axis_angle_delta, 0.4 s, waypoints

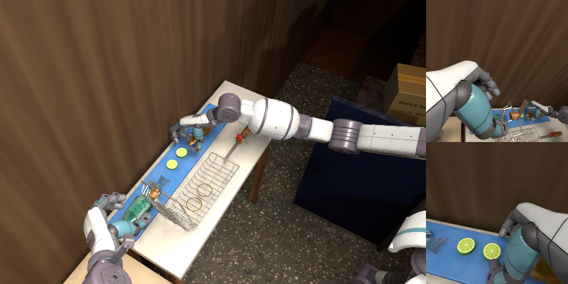R 904 123 44, -5 46 -89, 99 13 2, 33, tips 23 21 138, 23 95 140, 8 54 93. L 666 520 389, 14 -79 -59, -99 -16 -1, 58, tips 21 -19 153, 30 -97 154, 6 -97 154. Base. Camera 260 701 1167, 40 -47 -79, -75 -66 1

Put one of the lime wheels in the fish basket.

right position: 0.3 1.8 -2.5; rotation: 0.21 0.23 -0.95 2.0; gripper: 3.3; thumb: 0.0 0.0 0.1; index: 0.0 0.0 0.0; middle: 0.0 0.0 0.0
left position: 0.0 0.0 0.0; gripper: 5.8; thumb: 0.0 0.0 0.0; index: 0.0 0.1 0.0; middle: 0.0 0.0 0.0
base: 0.0 0.0 0.0
